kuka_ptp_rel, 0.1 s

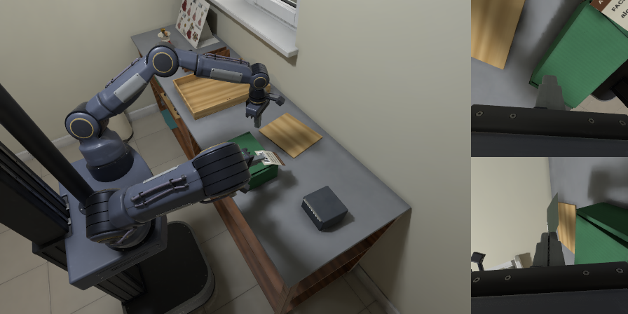R joints 15 53 20 126 4 -64 55, 549 -121 193, 92 15 -37, -37 1 -93, 0. L joints -18 68 -2 47 -18 73 -35, 632 36 197, 0 0 -100, -86 -52 0, 0. Torso joints 590. Base. Camera 222 -632 936, 26 58 -77, 88 -47 -6

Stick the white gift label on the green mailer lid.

R: PTP_REL {A1 -2.65, A2 2.70, A3 0.76, A4 -1.09, A5 1.58, A6 -2.14, A7 -0.69}
R: GRIP(0.0)
